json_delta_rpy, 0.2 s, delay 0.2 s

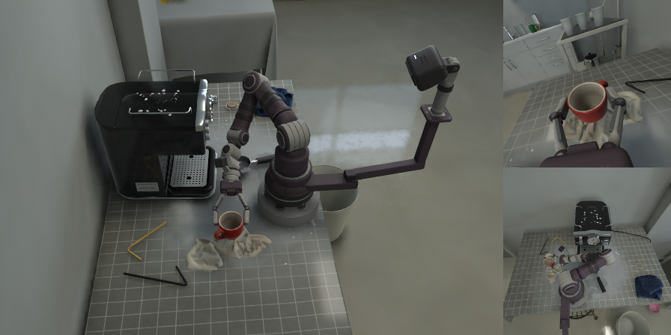R -129 162 105, -95 6 -29, 6 100 0, 60. Camera -843 165 1001, 70 -5 -71, -8 -100 0

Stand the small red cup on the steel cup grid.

{"arm": {"position": {"x": 31.5, "y": -5.2, "z": 3.4}, "rotation": {"roll": 0.0, "pitch": -0.2, "yaw": -8.5}, "grip": 0.44}}
